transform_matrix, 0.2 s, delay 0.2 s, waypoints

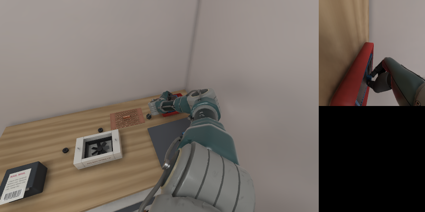R 321 -768 35, -54 -63 -56, 70 -70 13, 0, tips 16 35 124, 16 53 126, 6 45 62, -10 43 55, -22 42 51. Base. Head -64 44. Camera 87 -81 692, 31 -65 -70, -90 -43 0
matrix: 0.473 0.699 -0.536 0.321 0.324 -0.704 -0.632 -0.768 -0.819 0.125 -0.560 0.035; gripper: 0.000; thumb: 0.016 0.035 0.124; index: 0.016 0.053 0.126; middle: 0.006 0.045 0.062; ring: -0.010 0.043 0.055; little: -0.022 0.042 0.051
base: 0.000 0.000 0.000
head: -1.125 0.764

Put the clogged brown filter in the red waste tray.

matrix: 0.479 0.691 -0.542 0.321 0.325 -0.713 -0.622 -0.768 -0.816 0.121 -0.566 0.025; thumb: 0.018 0.050 0.120; index: 0.018 0.039 0.121; middle: 0.006 0.045 0.063; ring: -0.010 0.043 0.056
base: 0.000 0.000 0.001
